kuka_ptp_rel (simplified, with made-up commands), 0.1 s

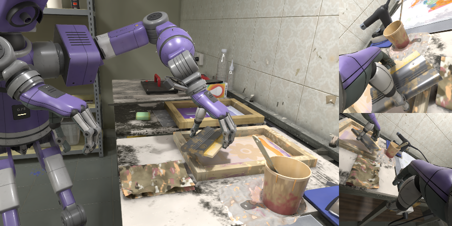R joints 128 35 -85 116 -115 59 -135, 512 41 145, 13 12 -98, 70 69 18, 41, tips 16 18 125, 21 75 126, 4 75 125, -12 76 122. L joints -5 119 25 104 72 -47 65, 566 390 82, 0 1 -100, -94 -33 0, 88, tips 15 10 124, 21 -93 125, 4 -93 125, -13 -93 122. Torso joints 318. Camera 986 -98 387, -73 59 -34, 62 79 3

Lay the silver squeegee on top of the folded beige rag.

R: GRIP(41.3)
L: PTP_REL {A1 -0.07, A2 0.25, A3 0.39, A4 1.45, A5 0.05, A6 1.49, A7 -2.18}
L: GRIP(72.2)
